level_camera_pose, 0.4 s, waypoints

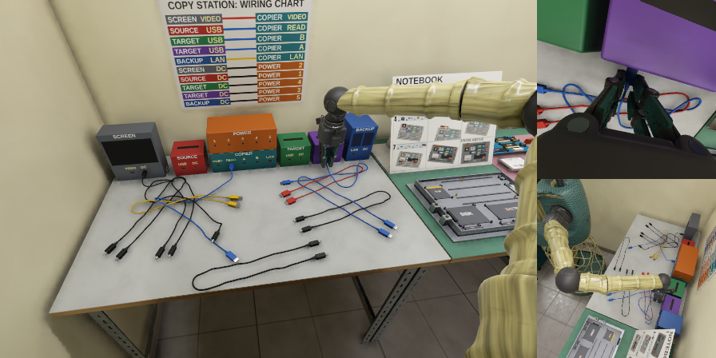R 211 563 782, -1 100 7, 99 0 13, 15. Base. Head -18 40. Camera 1412, 0 64 77, 100 0 0
R553641445499600507599500513015 B500500500 E500500

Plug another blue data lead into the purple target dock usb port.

R552641447499600508599500513005
